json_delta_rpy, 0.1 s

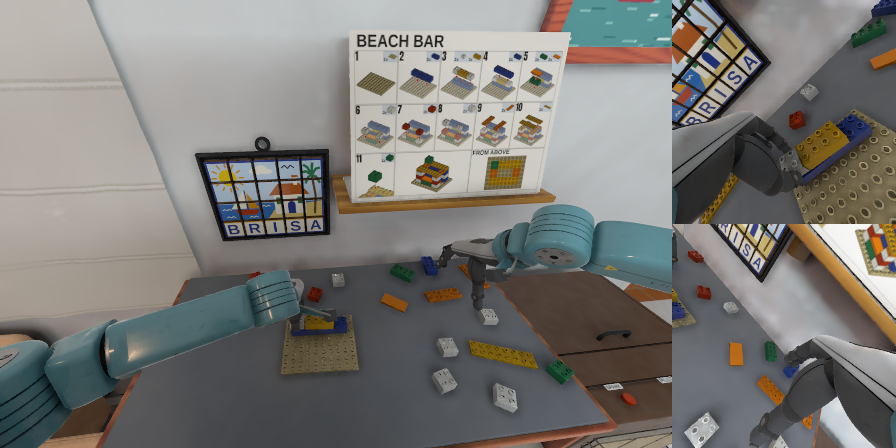R 446 -376 152, 0 0 -100, 100 0 0, 96, tips 15 -12 123, 21 106 124, 4 106 125. L 522 -34 62, 0 0 -100, -98 18 0, 15, tips 15 -25 124, 20 -65 126, 7 -45 62. Base. Head -16 34. Camera 166 -24 548, 80 -23 -56, -28 -96 0

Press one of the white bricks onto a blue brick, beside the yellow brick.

{"left": {"position": {"x": 0.2, "y": -0.4, "z": 0.9}, "grip": 0.00, "thumb": {"thumb_x": 0.0, "thumb_y": 1.0, "thumb_z": 0.0}, "index": {"index_x": -0.6, "index_y": -1.6, "index_z": 1.0}}}
